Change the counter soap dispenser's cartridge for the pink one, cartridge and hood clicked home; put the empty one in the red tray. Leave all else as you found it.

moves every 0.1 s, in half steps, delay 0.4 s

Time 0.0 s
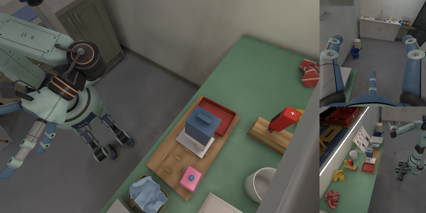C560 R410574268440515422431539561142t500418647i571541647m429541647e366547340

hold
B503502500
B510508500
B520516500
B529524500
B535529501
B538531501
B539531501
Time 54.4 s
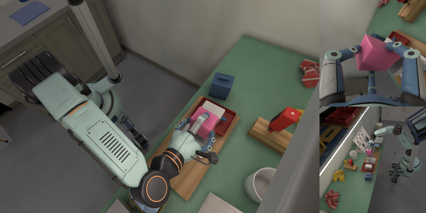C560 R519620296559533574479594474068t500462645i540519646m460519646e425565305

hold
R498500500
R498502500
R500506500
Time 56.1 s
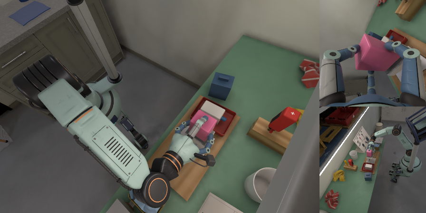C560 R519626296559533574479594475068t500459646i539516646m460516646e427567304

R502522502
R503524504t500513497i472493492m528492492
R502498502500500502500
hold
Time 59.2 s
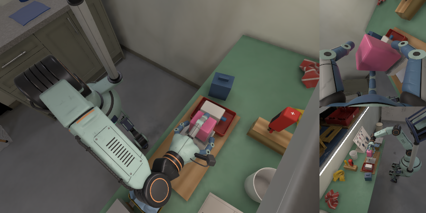C560 R519627296559533574479594474096t500445646i549528646m451527646e427567303

R456452470473502495500
R472450500459502493500
R493452537449500493500
R513460567445498493500
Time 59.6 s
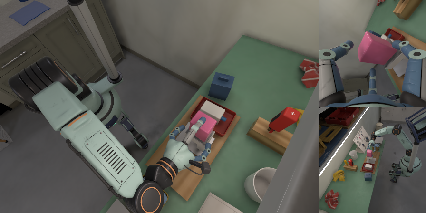C560 R514624290559534573479594473100t500442646i551529646m450529646e424566302

R530472591443498495500
R541482610443496499500
R548492617448494501500
R552502616452494502500
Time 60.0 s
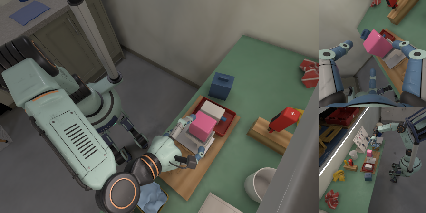C560 R507615287562547563482587453101t500441646i551529646m449529646e414556312

R555514614456494504500
R557520611458492504500
R561528613458490505500
R563534611459490507500
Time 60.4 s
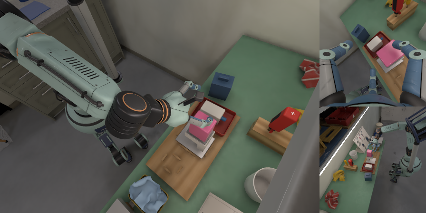C560 R514610307562567541486561422101t500441646i551529646m449529646e405547329

R563542607459490507500
R562550603459490509500
R565558594457488514500
R565566582458488516500
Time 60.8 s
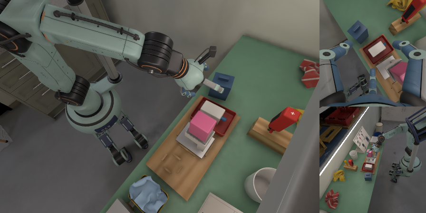C560 R527615334558580517490527404101t500441646i551529646m449529646e407547334

R559570563465490513500
R548568544475494509500
R533554520486496504500
R523540505494498501500
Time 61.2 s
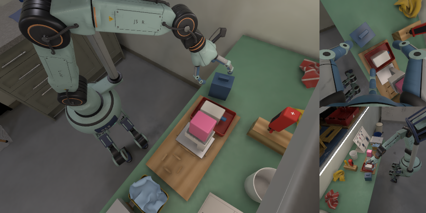C560 R540626355550586495497496400101t500441646i551529646m449529646e426553342

R512520498
R504506497
hold
hold
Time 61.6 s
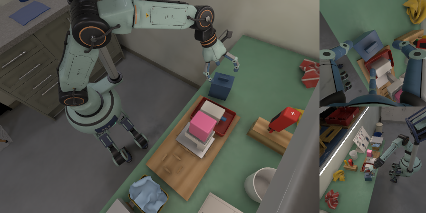C560 R551639365544588480504476403101t500441646i551529646m449529646e443564352

hold
R509518495
R519538487
R524550487
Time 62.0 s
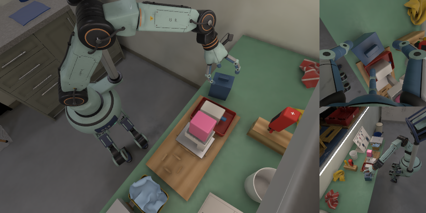C560 R552642365544587480504476403101t500441646i551529646m449529646e445566352

R524552487500502500500
R521542489
R515530492500500500500t500507500i495497500m505497500
R509522495
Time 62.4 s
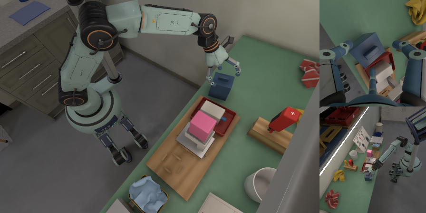C560 R554646363544587480504476403101t500441646i551529646m449529646e447568352

R508518497i495497500m505497500
R506510499i495497500m505497500
Ri495497500m505497500
Ri495497500m505497500
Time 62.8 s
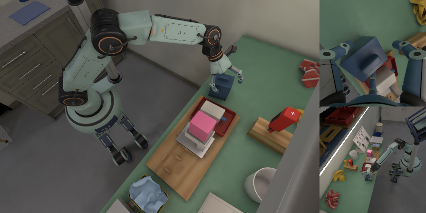C560 R559655361544588479503476403099t500442646i550529646m450529646e452573353

Rt500505500i495497500m504497500
R500500500i496497500m500500501
Rt500500501i496498500m499500500
Rt500499500i496498500
